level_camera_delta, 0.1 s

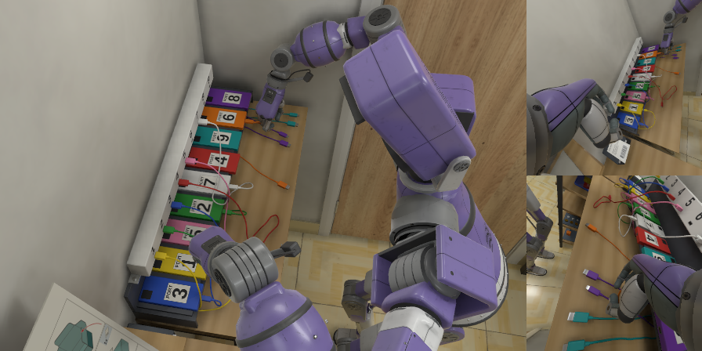R 36 1179 1032, 11 98 15, -56 18 -81, 5, tips 18 33 106, 18 62 108, 7 44 74, -10 40 66. L -71 815 380, 0 100 0, 58 0 -82, 5, tips 17 -32 106, 18 -62 108, 6 -43 74, -10 -41 66. Base. Camera 2078, 0 82 58, 100 0 0

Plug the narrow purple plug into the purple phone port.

R501513500500496500501t500500500i499500500m500500499r500500500 L501500500t500500501i500500499m500500500r500500500 B500500500
